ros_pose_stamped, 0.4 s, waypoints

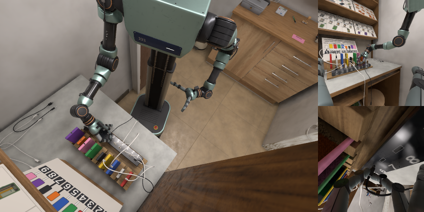R 532 -118 930, 22 65 -73, -89 -16 -42, 47, tips 0 -10 145, 12 104 128, -12 6 143. L 166 170 1047, 56 -80 20, -81 -58 -5, 126, tips 0 96 132, 12 -103 128, -12 -103 128. Base. Camera 666 128 1848, -44 -3 -90, -32 94 12
right_pose: {position: {x: 0.5323, y: -0.1176, z: 0.9298}, orientation: {x: -0.755, y: 0.542, z: 0.107, w: 0.353}}
right_gripper: {position: 0.0474}
right_thumb: {thumb_x: 0.0000, thumb_y: -0.0097, thumb_z: 0.1446}
right_index: {index_x: 0.0115, index_y: 0.1036, index_z: 0.1282}
right_middle: {middle_x: -0.0115, middle_y: 0.0059, middle_z: 0.1428}
left_pose: {position: {x: 0.1655, y: 0.1702, z: 1.0471}, orientation: {x: 0.553, y: -0.306, z: 0.695, w: 0.342}}
left_gripper: {position: 0.1261}
left_thumb: {thumb_x: 0.0000, thumb_y: 0.0961, thumb_z: 0.1324}
left_index: {index_x: 0.0115, index_y: -0.1033, index_z: 0.1280}
left_middle: {middle_x: -0.0115, middle_y: -0.1033, middle_z: 0.1280}
base: {forward: 0.0000, left: 0.0000, turn_left: 0.000}

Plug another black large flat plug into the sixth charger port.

right_pose: {position: {x: 0.5321, y: -0.1173, z: 0.9191}, orientation: {x: -0.755, y: 0.543, z: 0.106, w: 0.352}}
right_gripper: {position: 0.0325}
right_thumb: {thumb_x: 0.0000, thumb_y: 0.0023, thumb_z: 0.1391}
right_index: {index_x: 0.0115, index_y: 0.1036, index_z: 0.1283}
right_middle: {middle_x: -0.0115, middle_y: -0.0093, middle_z: 0.1354}
left_pose: {position: {x: 0.1650, y: 0.1703, z: 1.0471}, orientation: {x: 0.554, y: -0.306, z: 0.695, w: 0.342}}
left_thumb: {thumb_x: 0.0000, thumb_y: 0.0960, thumb_z: 0.1325}
left_index: {index_x: 0.0115, index_y: -0.1034, index_z: 0.1279}
left_middle: {middle_x: -0.0115, middle_y: -0.1034, middle_z: 0.1279}
base: {forward: 0.0000, left: 0.0001, turn_left: 0.000}
